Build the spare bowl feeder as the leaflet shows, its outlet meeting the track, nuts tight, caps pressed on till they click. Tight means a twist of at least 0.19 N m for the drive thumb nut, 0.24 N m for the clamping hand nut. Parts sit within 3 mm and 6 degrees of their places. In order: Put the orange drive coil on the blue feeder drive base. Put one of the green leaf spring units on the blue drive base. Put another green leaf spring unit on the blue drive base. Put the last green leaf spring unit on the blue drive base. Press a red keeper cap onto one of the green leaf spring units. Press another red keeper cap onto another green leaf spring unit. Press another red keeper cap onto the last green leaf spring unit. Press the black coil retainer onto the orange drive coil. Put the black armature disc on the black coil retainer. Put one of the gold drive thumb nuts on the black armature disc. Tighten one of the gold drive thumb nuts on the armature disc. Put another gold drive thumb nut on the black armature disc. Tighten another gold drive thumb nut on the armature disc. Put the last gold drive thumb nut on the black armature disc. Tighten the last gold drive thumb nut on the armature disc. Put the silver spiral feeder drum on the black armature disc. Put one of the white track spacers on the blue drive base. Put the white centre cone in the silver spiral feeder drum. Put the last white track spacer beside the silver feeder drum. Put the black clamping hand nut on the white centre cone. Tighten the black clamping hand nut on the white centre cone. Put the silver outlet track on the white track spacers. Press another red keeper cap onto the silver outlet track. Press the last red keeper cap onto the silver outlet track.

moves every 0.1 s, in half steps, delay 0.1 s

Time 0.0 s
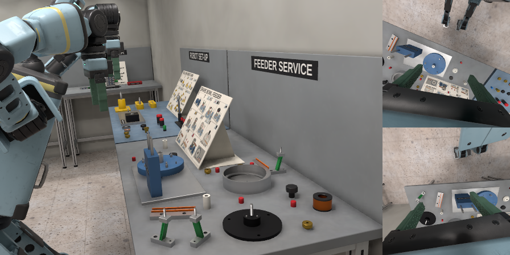C515 R436545487501600500458500591110e401506420 L429534569500600500458500591110e388498631

hold
R500494500e513508495 L499494498e507506501
R497480499e528512489 L497478499e516508501
R497462499501500497500e532500488 L497460499501500497500e519502497
R497450499e522482491 L496446497e514490493
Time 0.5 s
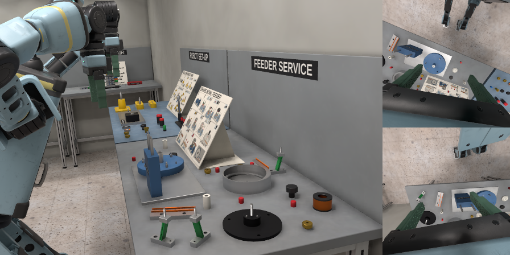C515 R436542487501600500458500591110e404507419 L429530569501600500458500591110e390499631

R497450499502500499500e511468494 L496448497501500497500e508482489
R496454497502500499500e503460496 L497452499e502478490
R497456499e495452496 L497454499502500499500e496472488
R500458500e495448498 L497458499e493472488
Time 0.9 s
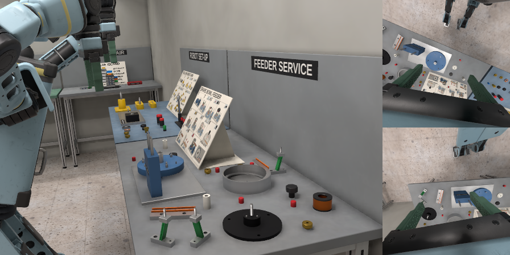C515 R435531486503600501458500591110e407501418 L428519569503600500457501591110e391496629

R500460500e491446500 L500462500e491476487
R500464500e489446501 L503464501e490482485
R503474501498500501500e490446503 L505476502499500503500e491492482
R508488502497500504500e496454505 L508492502497500504500e491500487
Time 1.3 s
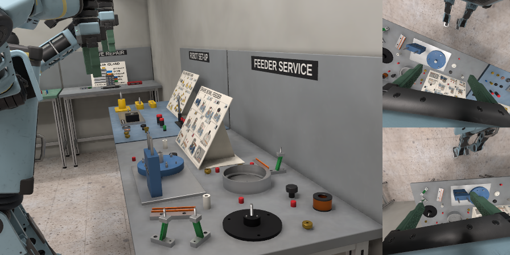C515 R435522486503600501458500591110e405490418 L428510569502600501458500591110e389490626

R509502504e503478505 L509508504
L506510503499500503500
hold
hold
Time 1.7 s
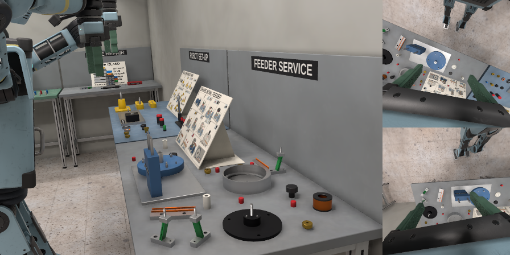C515 R437522487501600500458500591110e405483419 L430512570499600499458500591110e389491625

hold
R499500498
R504500498501502502500
R506500494503504501500
